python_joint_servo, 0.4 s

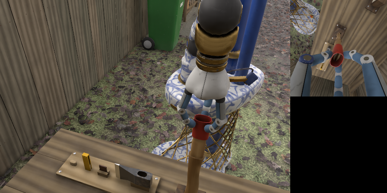R joints -48 33 -17 63 9 86 11, 479 330 1074, -1 0 -100, 93 37 -1, 28, tips 0 -25 146, 18 10 146, -18 10 146. Torso joints 493. Base. Camera 854 565 1441, -54 -62 -57, -75 66 -1
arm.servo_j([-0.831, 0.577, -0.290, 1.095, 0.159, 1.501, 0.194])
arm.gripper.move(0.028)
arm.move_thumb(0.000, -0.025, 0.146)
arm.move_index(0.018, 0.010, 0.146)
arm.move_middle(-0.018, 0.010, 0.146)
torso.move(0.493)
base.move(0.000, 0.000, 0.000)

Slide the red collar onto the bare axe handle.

arm.servo_j([-0.837, 0.586, -0.277, 1.261, 0.159, 1.325, 0.184])
arm.gripper.move(0.013)
arm.move_thumb(0.000, -0.015, 0.142)
arm.move_index(0.013, 0.003, 0.142)
arm.move_middle(-0.012, 0.002, 0.142)
